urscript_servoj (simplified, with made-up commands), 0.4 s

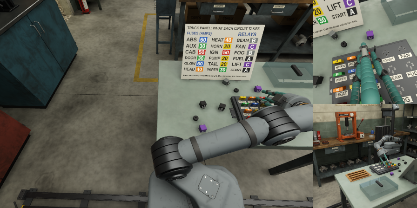R joints -57 133 65 46 36 79 -151, 504 -359 64, 80 0 -60, 29 -87 39, 34. Torso joints 621. Base. Head 2 54. Camera 13 171 646, 59 2 -81, 3 -100 0
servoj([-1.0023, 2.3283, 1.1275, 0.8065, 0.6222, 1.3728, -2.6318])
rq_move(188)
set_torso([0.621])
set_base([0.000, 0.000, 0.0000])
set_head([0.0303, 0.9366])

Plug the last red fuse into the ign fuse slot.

servoj([-1.0103, 2.3368, 1.1286, 0.8097, 0.6326, 1.3725, -2.6391])
rq_move(157)
set_head([0.0281, 0.9365])
